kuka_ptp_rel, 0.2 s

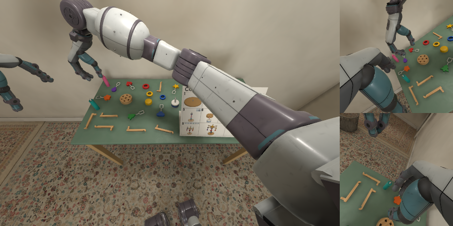R joints 104 6 -62 68 72 -84 -12, 817 174 281, -10 -17 -98, 37 91 -20, 43, tips 21 26 153, 33 90 154, 9 90 154. L joints 77 67 -29 120 74 -81 19, 660 333 362, 0 0 -100, -92 39 0, 119, tips 22 14 152, 30 -130 154, 6 -130 154. Torso joints 420. Base. Head -20 54. Camera 211 -25 642, 55 -20 -81, -34 -94 0

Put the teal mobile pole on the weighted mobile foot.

R: PTP_REL {A1 -1.61, A2 -3.32, A3 -0.30, A4 -5.37, A5 -1.64, A6 4.65, A7 -3.15}
R: GRIP(43.2)
